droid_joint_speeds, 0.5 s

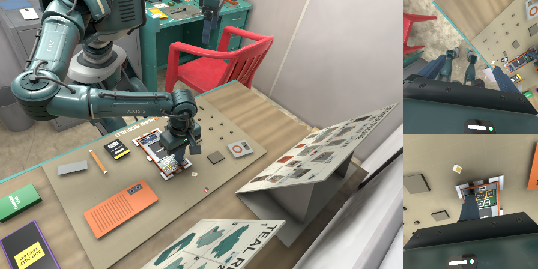R joints 59 71 -67 99 80 -85 62, 433 -396 31, 0 1 -100, -57 -82 -1, 0. L joints 111 6 -86 83 -70 98 -101, 413 -47 274, 0 0 -100, 0 -100 0, 110. Torso joints 404. Base. Camera 543 -834 614, -9 69 -72, 96 25 12

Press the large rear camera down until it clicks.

[0.03, 0.02, 0.02, 0.03, 0.02, -0.04, 0.01, 1.00, 0.00, 0.01, 0.00, 0.01, 0.00, 0.00, 0.01, 0.00, -0.001, 0.000, 0.000, 0.000]
